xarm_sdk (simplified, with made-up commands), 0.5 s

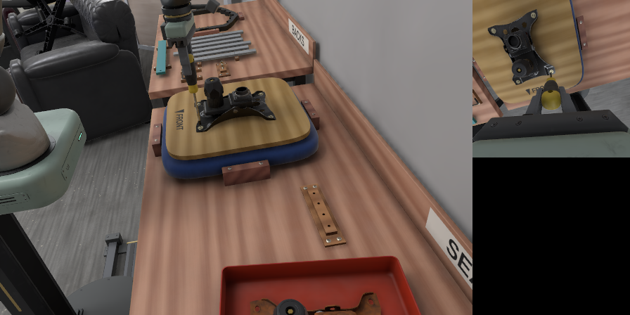R 450 160 263, 0 0 -100, -22 -98 0, 31. Base. Camera 492 -770 624, 4 81 -58, 99 -13 -11
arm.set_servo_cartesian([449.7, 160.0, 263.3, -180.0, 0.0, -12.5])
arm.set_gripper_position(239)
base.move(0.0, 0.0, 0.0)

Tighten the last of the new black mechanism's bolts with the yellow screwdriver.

arm.set_servo_cartesian([449.8, 159.3, 255.1, -180.1, 0.0, 24.0])
arm.set_gripper_position(166)
base.move(0.0, -0.2, 0.0)
